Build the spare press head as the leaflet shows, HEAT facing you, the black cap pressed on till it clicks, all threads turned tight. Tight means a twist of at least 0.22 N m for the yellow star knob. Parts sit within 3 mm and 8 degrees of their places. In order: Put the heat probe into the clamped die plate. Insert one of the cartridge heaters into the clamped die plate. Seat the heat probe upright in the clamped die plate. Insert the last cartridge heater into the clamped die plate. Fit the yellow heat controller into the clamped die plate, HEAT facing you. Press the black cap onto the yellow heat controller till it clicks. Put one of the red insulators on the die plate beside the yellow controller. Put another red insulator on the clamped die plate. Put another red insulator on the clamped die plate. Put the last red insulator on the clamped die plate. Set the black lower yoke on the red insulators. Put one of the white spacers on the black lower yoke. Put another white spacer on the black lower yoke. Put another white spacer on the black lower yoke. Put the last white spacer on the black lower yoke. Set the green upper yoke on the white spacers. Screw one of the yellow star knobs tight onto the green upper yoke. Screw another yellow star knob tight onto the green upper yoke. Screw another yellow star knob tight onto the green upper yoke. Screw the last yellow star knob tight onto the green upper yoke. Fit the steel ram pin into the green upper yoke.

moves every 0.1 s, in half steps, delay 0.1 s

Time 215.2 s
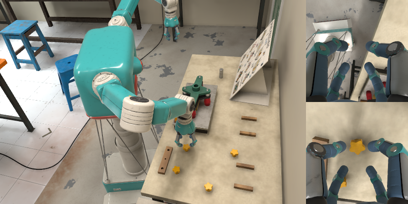C541 R509727445500600500566500425049t500469623i531500623m500531623r469500623e472634396 L506690611500600500577500564041t500527623i527500623m500473623r473500624e460633667

hold
hold
R497508500t500504500i496500500m500496500r504500500
R498522499t500505500i495500500r505500500
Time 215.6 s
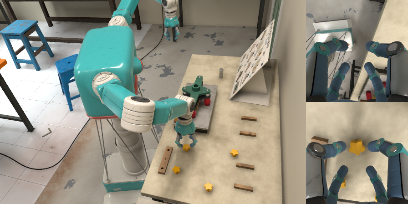C541 R509727445500600500567500426049t500469623i531500623m500531623r469500623e472635396 L507690611500600500577500564041t500527623i527500623m500473623r473500624e460633667

R498530499m500496500r505500500
R500532500t500505500i495500500m500496500r505500500
R500528500t500505500i495500500m500496500r505500500
R498522499t500505500i495500500m500496500r505500500
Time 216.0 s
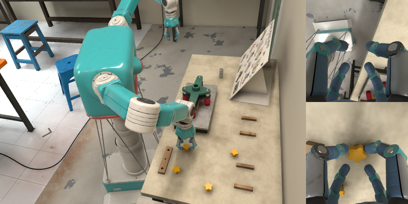C541 R509734445500600500567500426038t500475623i526500623m500527623r475500623e475637397 L507690611500600500577500564041t500527623i527500623m500473623r473500624e460633667

R498514499t500505500i495500500m500496500r505500500
R499508502t500505500i495500500m500496500r505500500
Rt500505500i498500500m500496500r503500500
Rt500499500i501500500m500496500r500500499
